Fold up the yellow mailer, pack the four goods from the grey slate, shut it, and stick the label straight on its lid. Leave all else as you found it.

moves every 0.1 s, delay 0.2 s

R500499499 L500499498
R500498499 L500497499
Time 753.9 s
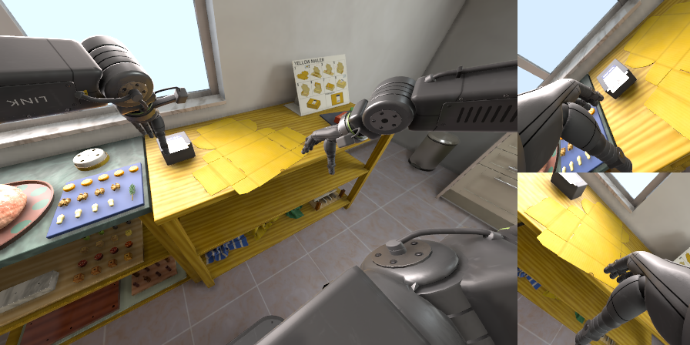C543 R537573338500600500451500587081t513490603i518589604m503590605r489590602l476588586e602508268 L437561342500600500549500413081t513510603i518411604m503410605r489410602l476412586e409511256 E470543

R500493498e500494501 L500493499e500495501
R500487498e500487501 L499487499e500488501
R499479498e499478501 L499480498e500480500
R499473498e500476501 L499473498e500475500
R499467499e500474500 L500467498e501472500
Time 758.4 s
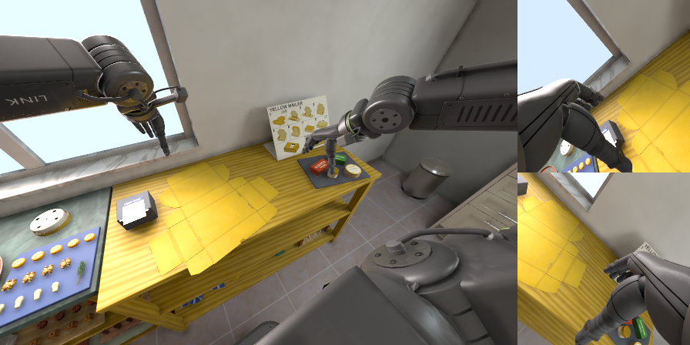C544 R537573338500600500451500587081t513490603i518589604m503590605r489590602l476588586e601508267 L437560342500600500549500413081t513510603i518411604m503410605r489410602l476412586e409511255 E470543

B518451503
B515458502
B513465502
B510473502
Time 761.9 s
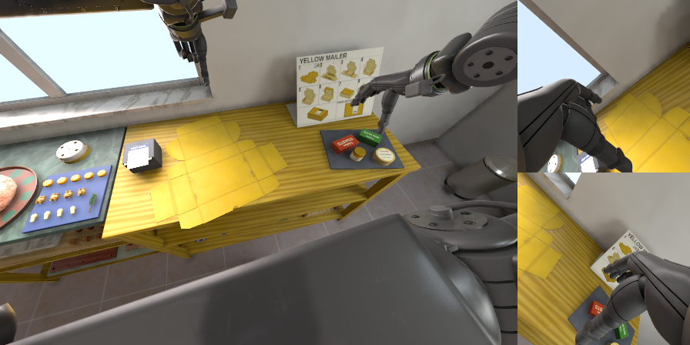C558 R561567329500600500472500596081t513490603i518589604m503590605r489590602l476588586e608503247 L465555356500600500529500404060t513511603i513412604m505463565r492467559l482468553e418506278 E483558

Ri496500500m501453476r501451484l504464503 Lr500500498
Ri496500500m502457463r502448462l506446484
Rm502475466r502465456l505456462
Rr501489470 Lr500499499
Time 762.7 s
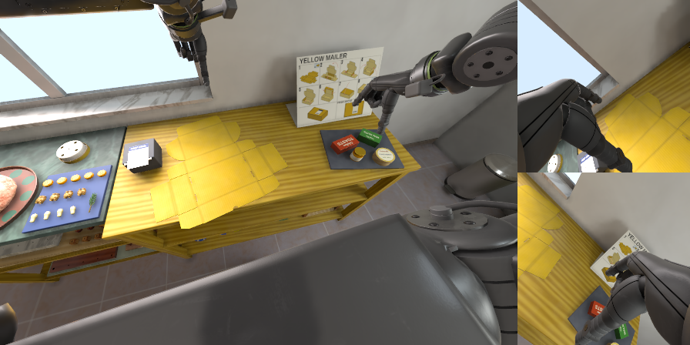C558 R561567329500600500472500596060t513489603i513588604m505537565r491533559l482532554e608503247 L465555356500600500528500404060t513511603i513412604m505463563r492466555l482467550e418506278 E483558

L514505495498500488500
Rr500500498 L528509491496500477500
Rl500500499 L543510487493499464500
L556505482489498451500
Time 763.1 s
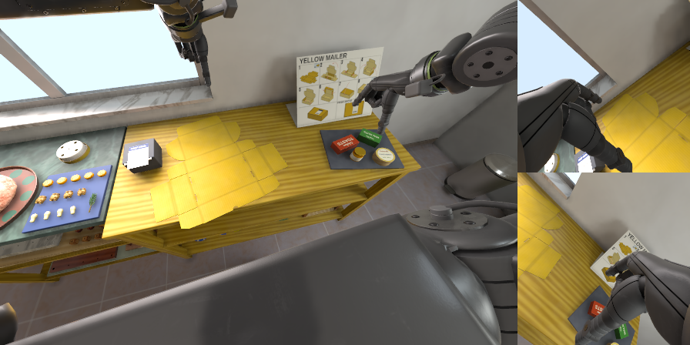C558 R561567329500600500472500596060t513489603i513588604m505537563r491533557l482532552e608503247 L467556356504600499528498404060t513511603i513412604m505463563r492466555l482467550e418506279 E483558

Rl500501499 L564494477485495438500
L565477474479491428500e471546506
L557459473472488421500
L541443476465487417500
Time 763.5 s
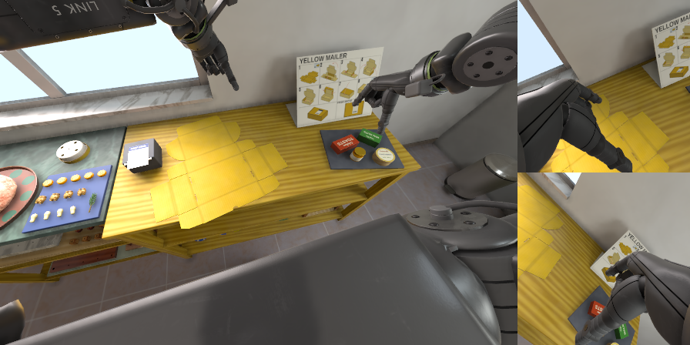C558 R561567329500600500472500596060t513489603i513588604m505537563r491533556l482532551e608503247 L488557349559580488522469407060t513511603i513412604m505463563r492466555l482467550e409519282 E483558

L519435481459486415500
L495435488453487416500
L472443497448489418500
L450457506445491420500
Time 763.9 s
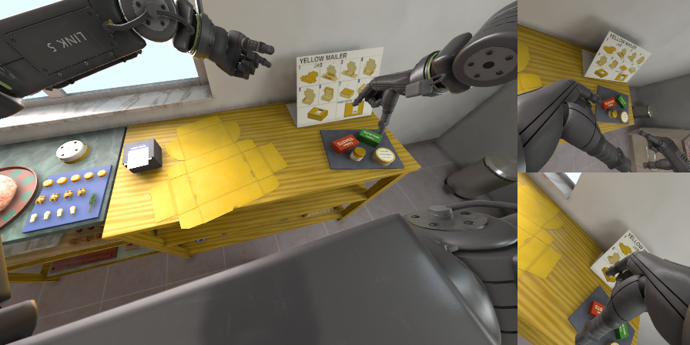C558 R561567329500600500472500596060t513489603i513588604m505537563r491533556l482533550e608503247 L503536342599493486485430430060t513511603i513412604m505463563r492466555l482467550e400540282 E483558

L430475515443492422500
L413496522441492424500
L400521525439492426500
L392549524437491428500
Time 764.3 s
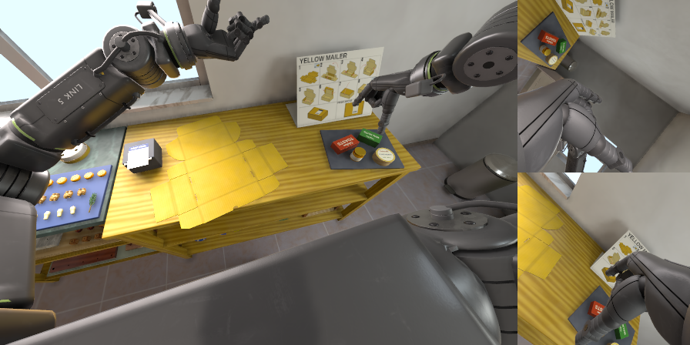C558 R561567329500600500472500596060t513489603i513588604m505537563r491533556l482533550e608503246 L486520346555421527426439471060t513511603i513412604m505463563r492466555l482467550e395568275 E483558

L390580520435489431500e498571440
L394610512432487434500e499563434
L405638497428487439500e500553429
L423654478427488445500e500541428
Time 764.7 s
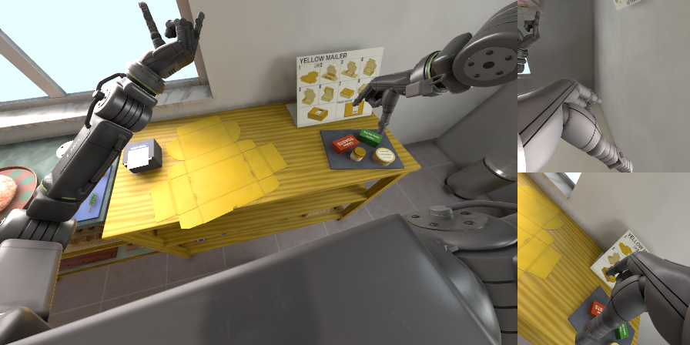C558 R561567329500600500471500596060t513489603i513588604m505537563r491533556l482533550e608503247 L449537356488446584401499485060t513511603i513412604m505463563r492466555l482467550e392591257 E483558

L444656456427490451500e499528429
L464644437431492456500e499518434
L481625423436495461500e498510440
L493602417442497466500e498504447
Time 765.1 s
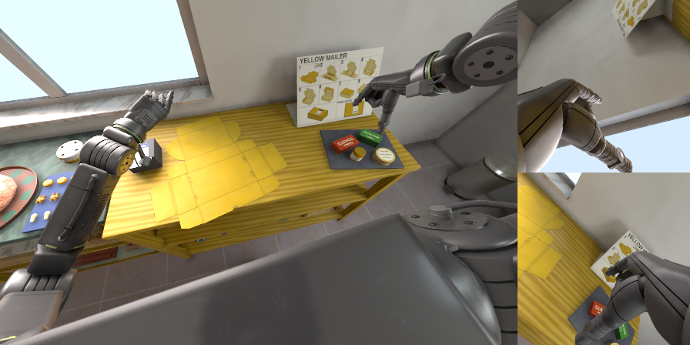C558 R561567330500600500472500596060t513489603i513588604m505537563r491533556l482533550e609503247 L423589350470539587417534457060t513511603i513412604m505463563r492466555l482467550e392602233 E483558

L502580416448499470500e497499454
L507559422456501474500e498496462
L509541431463502479500e497494469
L509527443471502483500e498494476
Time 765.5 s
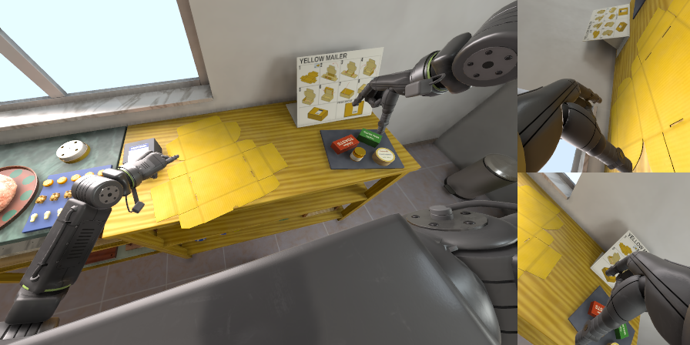C558 R561567330500600500472500596060t513489603i513588604m505537563r491533556l482533550e608503247 L421625322494590543431527433060t513511603i513412604m505463563r492466555l482467550e391602216 E483558

L507516456478502487500e498495483
L505509471486501491500
L503504484492501495500
hold
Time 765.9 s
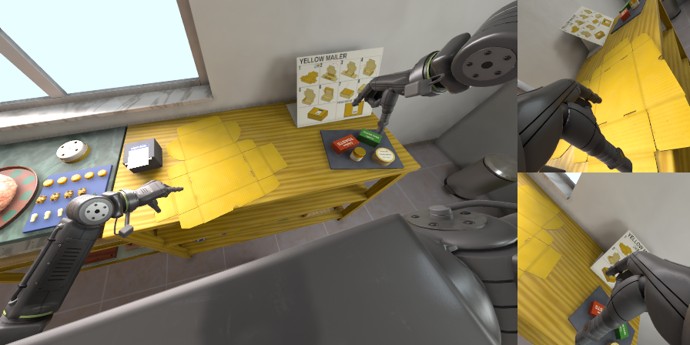C558 R561567330500600500472500596060t513489603i513588604m505537563r491533556l482533550e608503247 L424634303513598512434518427060t513511603i513412604m505463563r492466555l482467550e390601209 E483558

hold
hold
hold
hold
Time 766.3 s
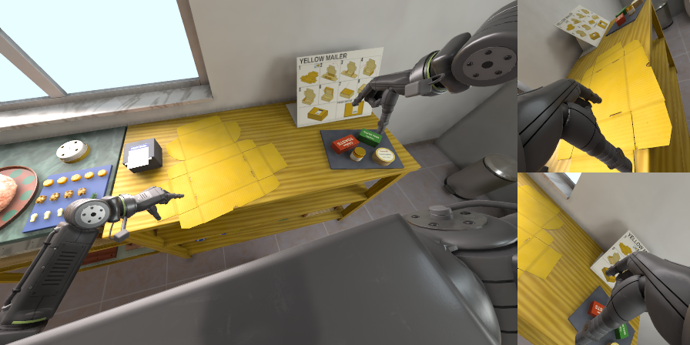C558 R561567330500600500472500596060t513489603i513588604m505537563r491533556l482533550e608503247 L425635301516598507434516427060t513511603i513412604m505463563r492466555l482467550e390600209 E483558

hold
L500499498
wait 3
R495506500500496501500t500502501i500498501 Lt500498501i500502501
R490514501500492501500t500507501i500493499 Lt500493501i500507499
R483525503501486502500t500510499i500488494 Lt500490499i500512494
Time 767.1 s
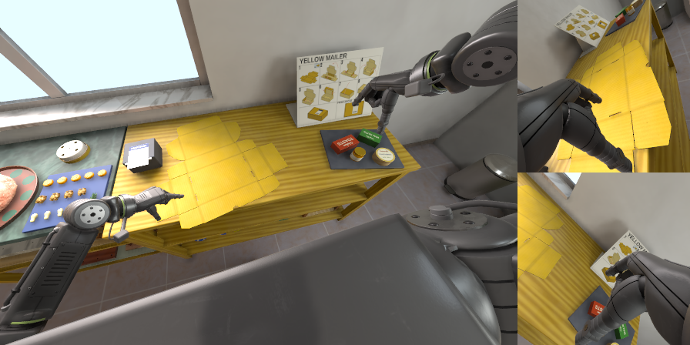C558 R561567330500600500471500596060t513489603i513588604m505537563r491533556l482533550e608503247 L425635300516598507434516427060t513511603i513412604m505463563r492466555l482467550e390600209 E483558

R478533504501481502500t500512494i500488490 Lt500488494i500512489
R474538505501478503500i500489487 Li500511487
R472540506501477503500i500490492 Li500510492
R472540506501477504500i501490496 Li501511496
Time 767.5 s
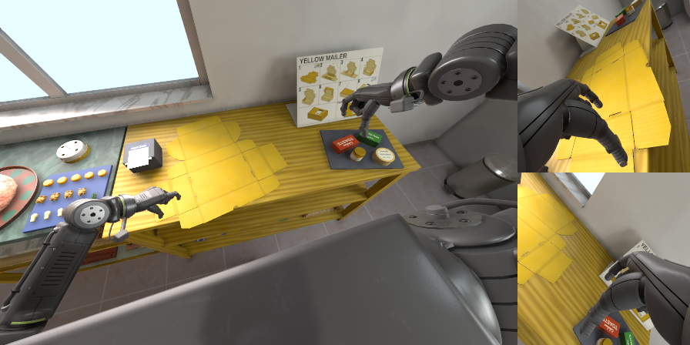C558 R556575331498600500456499590040t513502602i513573598m505537563r491533556l482533550e611507254 L425635300516598507434516427040t513498602i513427597m505463563r492466555l482467550e390600209 E483558

R472540506501477504500t499496491i501491499 Lt498505491i501509499
R472540505501477504500t499500487i501495499 Lt499500488i501505500
R472540505501477503500t499507491i500497500 Lt500492491i500502500
R472540505501477503500t500511494i500499500 Lt501489494
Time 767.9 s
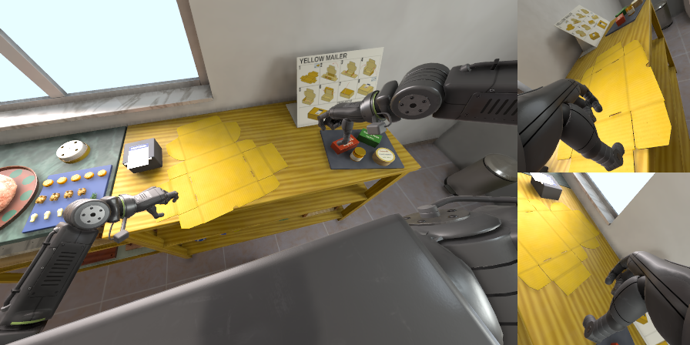C558 R546589334494600500434496575031t513505598i514562592m505537563r491533556l482533550e616520267 L425635300516598507434516427031t513495598i514439591m505463563r492466555l482467550e390600209 E483558

R473540506501477503500t501510497 Lt501490496
R473540506501477504500t500502500i500497499m500500499r500501499 Lt500495499i500503499
R473540506501477504500t500508498i502489496m500500498r500500498l501500498 Lt500493498i502511496m500500498r500500498l500500499
R471540506501477504500t500501500i500501500m500500499r500501500l501500500 Lt500499500i500500501m500500499r500501500l500501500
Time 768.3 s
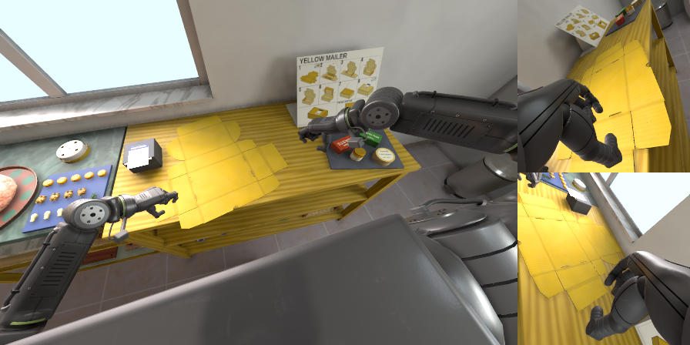C558 R537603336491600498416493554020t513516591i514560592m505537563r491533556l482533550e618545278 L425635300516598507434516427020t514484591i514440592m505463563r492466555l482467550e390600208 E483558

R470540506502477503500t501503499i500502501m500500501 Lt500499499i500500501r500500501
R470540505502477503500i499506502m500500501r500500501l500500501 Lt500500501i499494502m500500501r500500501l500500501
R471540505502477503500
R472539505501477503500
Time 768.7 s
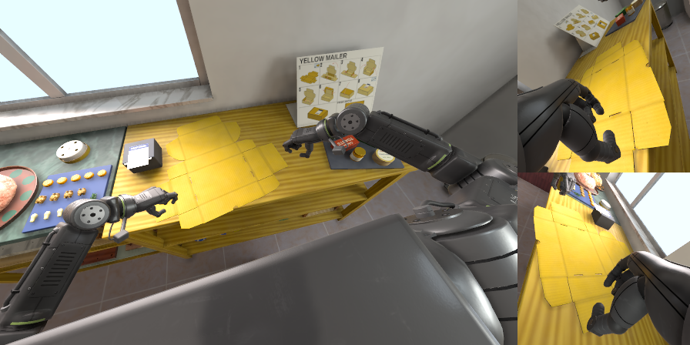C558 R526618339487599496404489527016t514519590i514559591m505537562r491534556l482533550e608578285 L425635300516598507434516427016t514481590i514442592m505463562r492466556l482468550e390600208 E483558

R473538506501478503500
R476532505501481502500
R481524503501486502500
R489514501501491501500
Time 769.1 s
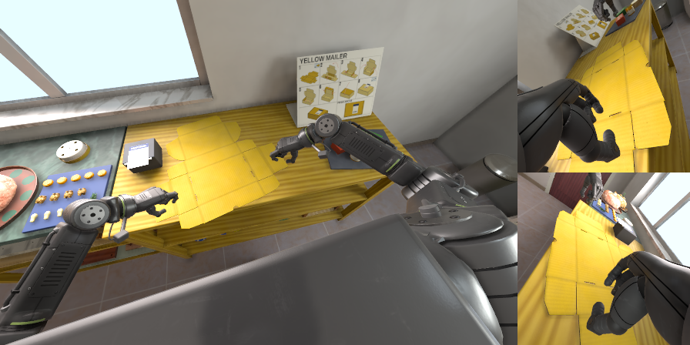C558 R517631341485599493401485502016t514519590i514559591m505537562r491534556l482533550e596591291 L425635300516598507434516427016t513480591i514440592m505463562r492466556l482467550e390600208 E483558

hold
hold
hold
hold
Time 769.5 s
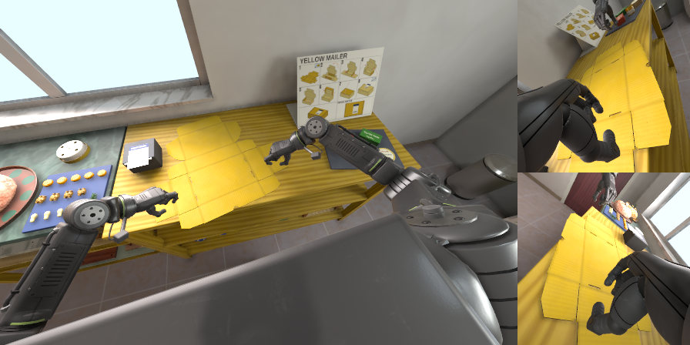C558 R514635341484598492401484494016t514519590i514559591m505537562r491534556l482533550e592594293 L425635300516598507434516427016t513480591i514440592m505463562r492466556l482467550e390600208 E483558

hold
hold
R501499499
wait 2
R501509498 L500509499
R501520498 L500520499
R501533497 L501534498500500501500
R501541497 L501542498
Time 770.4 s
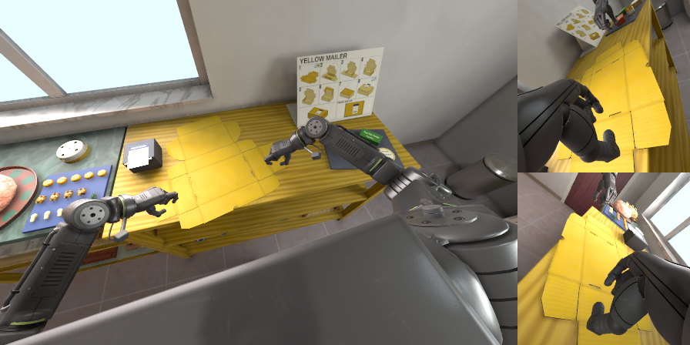C558 R514635341485599492401484494016t514519590i514559591m505537562r491534556l482533550e592594293 L425635300516598507434516427016t513480591i514440592m505463562r492466556l482467550e390600208 E483558

R500542497 L502543498
R500539497 L502538499
R498532498 L502531499
R498525498 L502524499
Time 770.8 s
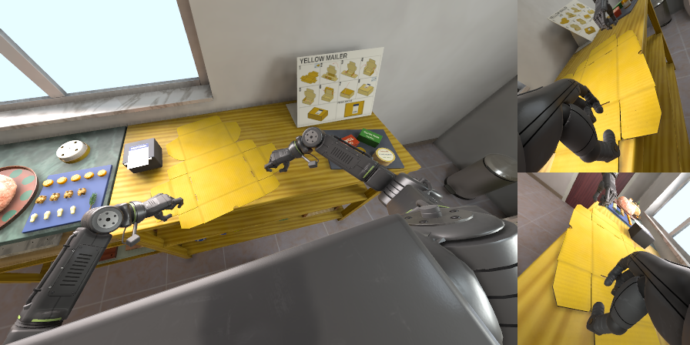C558 R515648341484598492401484494016t514519590i514559591m505537562r491534556l482533550e589598291 L425648300516599507434516427016t513480591i514440592m505463562r492466556l482467550e394604208 E483558

R499515499 L501515499
hold
Lt500501500
L500503500t501502501
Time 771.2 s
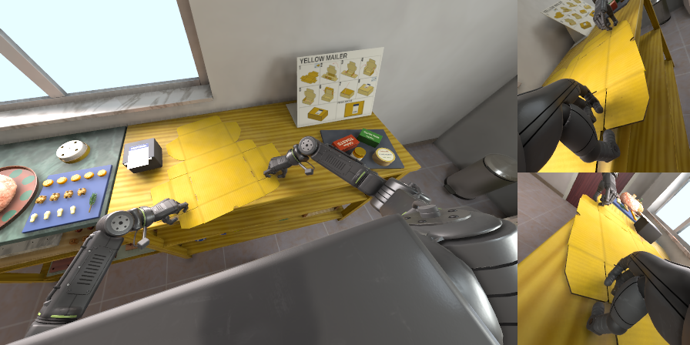C558 R514657340484598492401484494016t514519590i514559591m505537562r491534556l482533550e586602290 L426657300515599507434516427016t514480590i514440592m505463562r492466556l482467550e397607208 E483558

Rt500499502
Rt500498502
R498501498t500498503 L502502500t501503502
R496501498 L505502501t501503503
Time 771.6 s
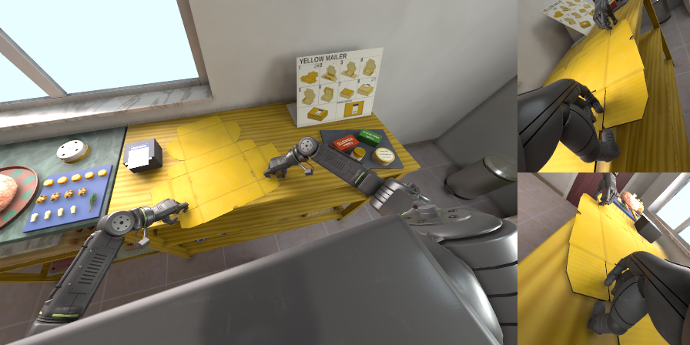C558 R514657341485599493401484494015t514520589i514559591m505537562r491534556l482533550e586602290 L425657300515599507434515427015t514480589i514440592m505463562r492466556l482467550e397607209 E483558

R494501497t500498503 L507501501
R492501496 L509501501
R493501496 L508501501
hold
